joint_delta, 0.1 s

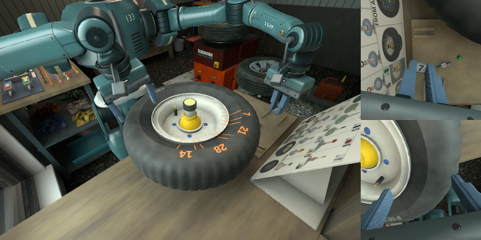R joints 98 34 -84 107 -73 89 -104, 399 -70 254, -9 18 -98, -4 -98 -18, 90. L joints 101 38 -106 62 -78 85 106, 587 309 185, 0 0 -100, -99 12 0, 14. Torso joints 437. Base. Camera 780 -166 526, -64 39 -66, 56 83 -6

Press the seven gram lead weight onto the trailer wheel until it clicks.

R501436501525471545328500 L526494526524499541271495 B500500500
